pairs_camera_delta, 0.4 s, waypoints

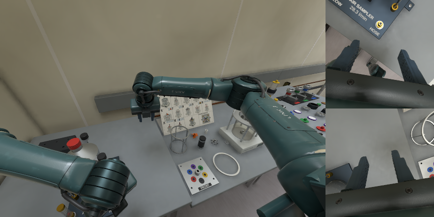R -74 46 554, -7 59 81, 98 -10 15, 42. L -143 263 355, -24 66 72, 71 -39 59, 70. Base. Camera 570, 0 -83 -56

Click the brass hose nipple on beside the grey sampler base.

done
